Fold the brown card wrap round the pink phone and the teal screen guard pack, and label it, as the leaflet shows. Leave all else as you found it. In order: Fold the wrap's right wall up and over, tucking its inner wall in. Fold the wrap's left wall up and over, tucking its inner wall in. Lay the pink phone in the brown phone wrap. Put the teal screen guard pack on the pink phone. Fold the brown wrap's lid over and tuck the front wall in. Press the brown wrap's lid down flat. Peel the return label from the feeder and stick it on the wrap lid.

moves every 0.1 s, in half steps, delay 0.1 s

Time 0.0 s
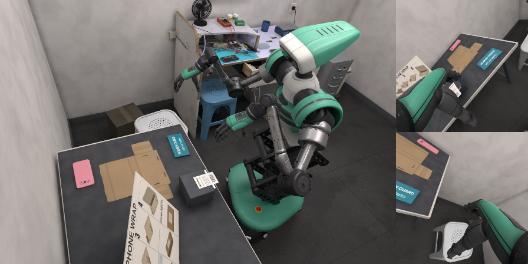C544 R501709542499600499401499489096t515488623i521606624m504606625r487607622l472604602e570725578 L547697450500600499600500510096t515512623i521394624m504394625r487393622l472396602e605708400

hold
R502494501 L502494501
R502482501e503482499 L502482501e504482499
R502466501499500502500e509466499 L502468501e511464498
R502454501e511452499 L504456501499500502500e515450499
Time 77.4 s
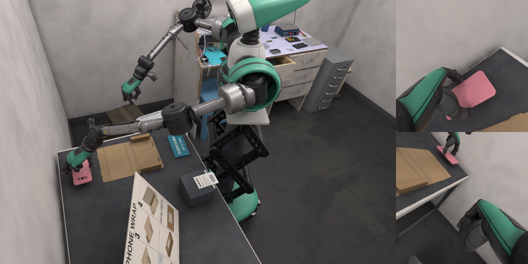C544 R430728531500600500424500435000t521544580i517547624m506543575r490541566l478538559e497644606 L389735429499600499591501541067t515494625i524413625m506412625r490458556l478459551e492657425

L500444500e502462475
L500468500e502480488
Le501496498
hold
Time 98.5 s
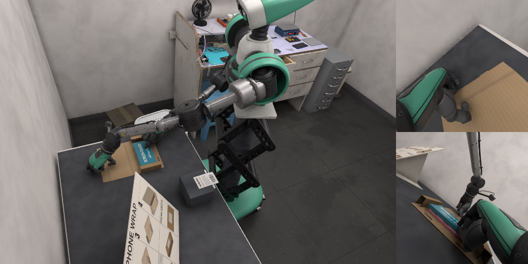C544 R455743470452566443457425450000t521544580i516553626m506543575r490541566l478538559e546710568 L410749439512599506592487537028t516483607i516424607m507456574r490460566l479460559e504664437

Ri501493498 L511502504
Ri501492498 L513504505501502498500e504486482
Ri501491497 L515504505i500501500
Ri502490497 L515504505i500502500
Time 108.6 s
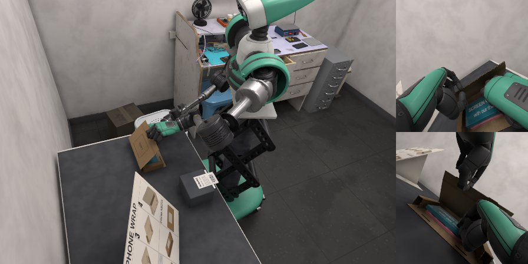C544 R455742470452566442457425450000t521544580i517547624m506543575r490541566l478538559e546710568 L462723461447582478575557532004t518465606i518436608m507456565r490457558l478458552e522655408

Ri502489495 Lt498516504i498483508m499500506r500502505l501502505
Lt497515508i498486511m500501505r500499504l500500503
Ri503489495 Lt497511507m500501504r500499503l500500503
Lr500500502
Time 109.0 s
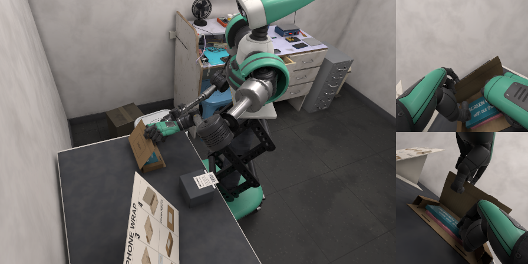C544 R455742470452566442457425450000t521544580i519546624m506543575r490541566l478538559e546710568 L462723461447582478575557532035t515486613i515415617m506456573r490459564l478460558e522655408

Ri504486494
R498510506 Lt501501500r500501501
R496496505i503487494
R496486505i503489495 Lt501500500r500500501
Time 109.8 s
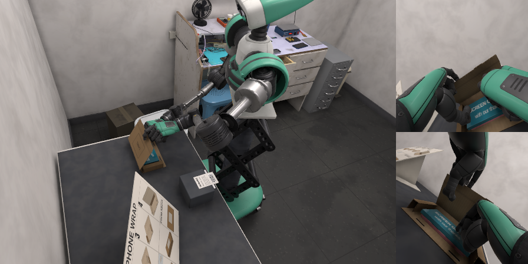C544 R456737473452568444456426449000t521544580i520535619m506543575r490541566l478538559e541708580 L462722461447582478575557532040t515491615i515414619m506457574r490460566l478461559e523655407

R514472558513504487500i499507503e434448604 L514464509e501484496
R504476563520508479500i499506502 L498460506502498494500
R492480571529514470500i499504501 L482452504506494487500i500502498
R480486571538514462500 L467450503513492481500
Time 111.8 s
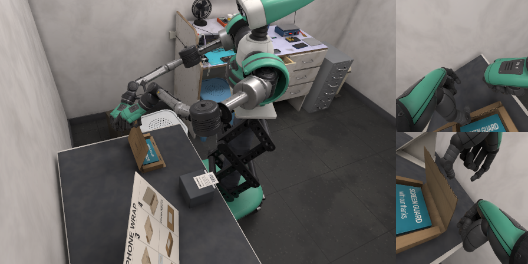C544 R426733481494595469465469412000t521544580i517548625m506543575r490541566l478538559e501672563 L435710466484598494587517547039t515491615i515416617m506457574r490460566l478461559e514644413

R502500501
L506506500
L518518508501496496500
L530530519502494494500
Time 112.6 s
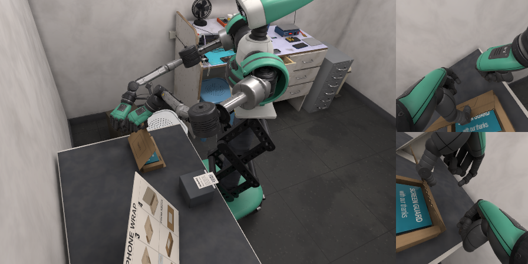C544 R426734481494595469466469411000t521544580i517548625m506543575r490541566l478538559e501673562 L443719471487599495586514549039t515491615i515416617m506457574r490460566l478461559e513649415

R520524484500494500500e505500480 L538544518e495514509
R519522483500494500500e503496478 L536548517
R514518484e505498480 L533552516
R517522482e506506483 L527552514
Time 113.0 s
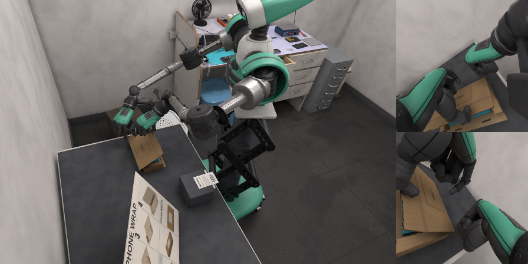C544 R430739477496595469470469410000t521544580i517548625m506543575r490541566l478538559e502673558 L451729474487599495586514549039t515490615i515416617m506457574r490460566l478461559e513653417

R515520482e508506484 L520546509499500504500
R515514486e506506494 L514542507497500509500
R516508497 L511536504494500513500t500502501
R516502503i500498499 L509532503494500513500t501503501
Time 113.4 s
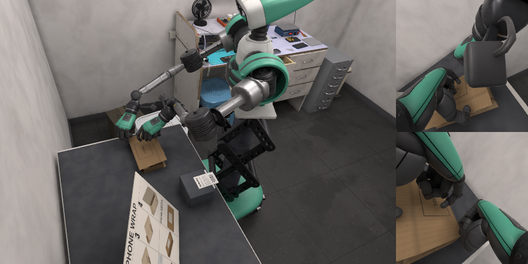C544 R433743474495595469470469410000t521544580i517550625m506543575r490541566l478538559e503674557 L455738476483598493585518549037t514488614i515416617m506457574r490460566l478461559e512658420

R514504503i500497499 L508522503495500509500
Ri500497499
Ri501493498 Lt501501501
Ri501493498 Lt501501501
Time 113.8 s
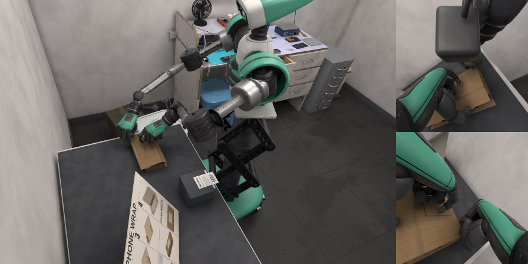C544 R435743475495595469470469410000t521544580i516552626m506543575r490541566l478538559e503675560 L456741477478597490584524548040t515492615i515416617m506457574r490460566l478461559e512660421

L498504499499500504500
R506502502 L499508502494500513500
R508502501i501493498 L501508503492500516500t500499500
R509502503 L500504500494500513500t501499500
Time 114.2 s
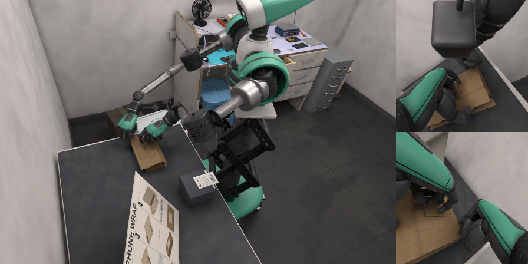C544 R435743474495595469470469410000t521544580i517551625m506543575r490541566l478538559e503675561 L456742477473596488583529547041t515492616i515416617m506457574r490460566l478461559e511662423

R511502504i501492497 L497500497495500509500
L493498495t501498500
R508504501 L491494495498498506500
L487492494497498509500
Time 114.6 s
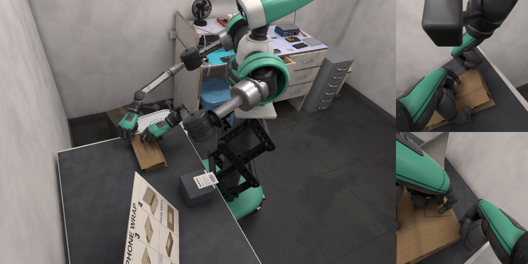C544 R435743475495595469470469410000t521544580i517551626m506543575r490541566l478538559e503676563 L456742477469594486582534546042t515493616i515416617m506457574r490460566l478461559e511663423

L487492494496500511500t500496499
Ri502491497 L486494493495500509500
Ri502490497 L486496493t500494498
L487498494499498504500
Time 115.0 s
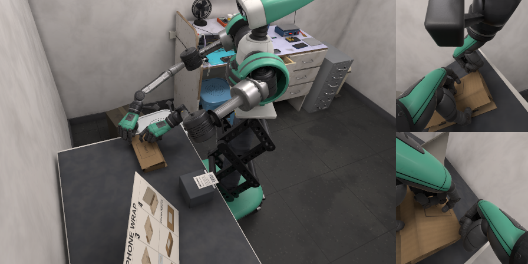C544 R436743475495595469470469410000t521544580i517551625m506543575r490541566l478538559e503676563 L455741476464592484580539545043t515494616i515416617m506457574r490460566l478461559e511664424

Ri502488496 Lt501493498
L489500494t501493498e494494504
L491502495
L491502497t502494498
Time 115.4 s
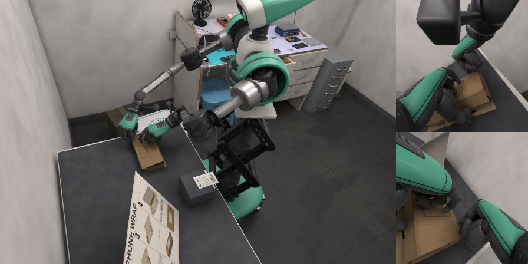C544 R436742475495595469470469410000t521544580i518547624m506543575r490541566l478538559e503676563 L455742476463592484580540545040t514492615i515416617m506457574r490460566l478461559e510663425

L489502496
L489502496
Ri500493497 L491502497
R504504501i500494497 L494502498
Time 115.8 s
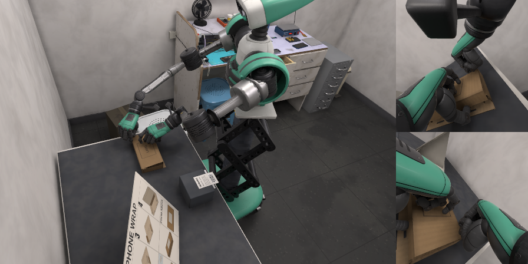C544 R436743475495595469470469410000t521544580i518546624m506543575r490541566l478538559e503676563 L454743476463592484580540545038t514489614i515416617m506457574r490460566l478461559e510664425

R500504500 L496500499
R492504497 L498500499t503497500
R491504497i500496498 L503500503t503498501
L509496505498500506500
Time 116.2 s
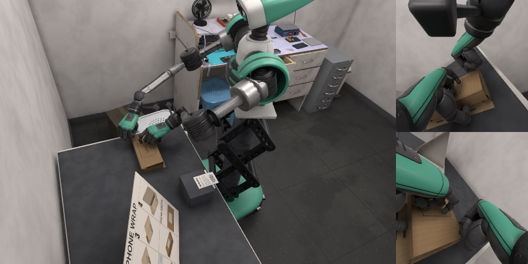C544 R435743474496595469470469410000t521544580i518543622m506543575r490541566l478538559e503675559 L455743476463591484579540546038t515489614i515415617m506457574r490460566l478461559e510664425

Ri500499500 L513490506497500508500t502499501
R500498500i500499500 L507492505
Ri499500500
hold
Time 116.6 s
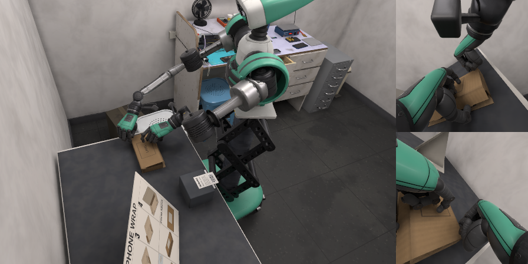C544 R435743474496595469470469410000t521544580i518543623m506543575r490541566l478538559e503675559 L457742477460590483578543545038t516489615i515416617m506457574r490460566l478461559e510665426

Ri499501500 Lt500499501
L496500499501500498500t500500501
L494500500502504494500
Ri499503501 L494502500503504492500
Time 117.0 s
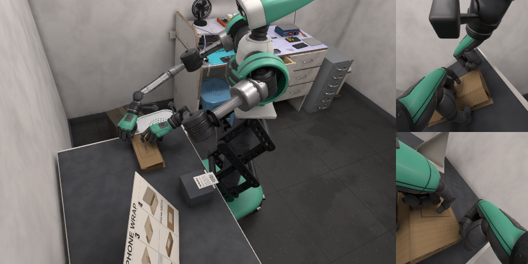C544 R435743474496595469470469410000t521544580i518544623m506543575r490541566l478538559e503675559 L456742477461591484579542544039t515491616i515416617m506457574r490460566l478461559e511664425

L494502498503504492500
Ri499503501 L492504497503502492500t501499499
Ri499503501 L492504497505500493500
Ri499503501 L495502496t500498499
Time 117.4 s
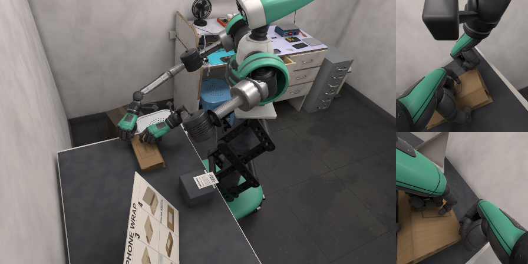C544 R435743474496595469470469410000t521544580i517548624m506543575r490541566l478538559e503675559 L455743477466593487582536544040t516491616i515416617m506457574r490460566l478461559e511663424

Ri499503501 L497502497501500498500
hold
Ri500502500
Ri500501500
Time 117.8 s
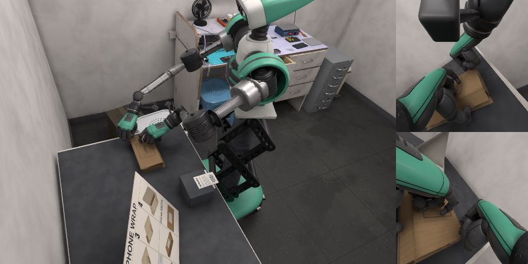C544 R435743474496595469470469410000t521544580i517551625m506543575r490541566l478538559e503675559 L455743477467593487583535544040t516491615i515415617m506457574r490460566l478461559e511663423

hold
R502500501i500498500 L498502499501498498500t499498500
R504500501i500498500 L496502499
R504500501 L495504496501498496500t499498499
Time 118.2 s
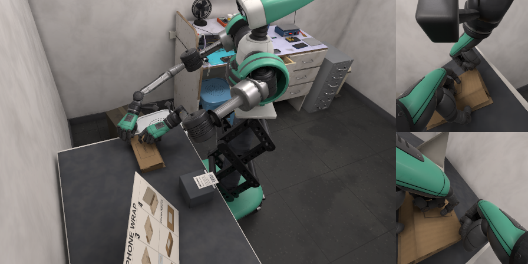C544 R435743474495595469470469410000t521544580i516553626m506543575r490541566l478538559e503675560 L454743477468594487582535545039t515491616i515416617m506457574r490460566l478461559e511663424

R504500501 L494504498502498494500
R504500501i501495499 L494502498502500494500
L493504495502500494500i501500500
Ri502491497 L493506495i501499500
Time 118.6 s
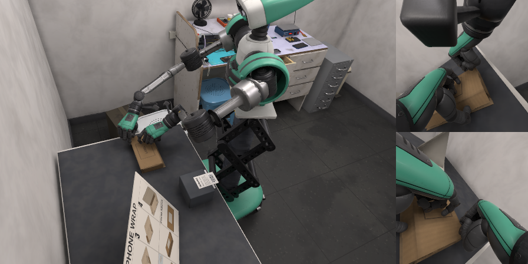C544 R435743475495595469470469410000t521544580i516554626m506543575r490541566l478538559e503676561 L454743476471595488583532546039t515491615i515417616m506457574r490460566l478461559e511663423

R502502501i502490497
Ri502490497
Ri502489496 Li500498502
R504502501i501490497
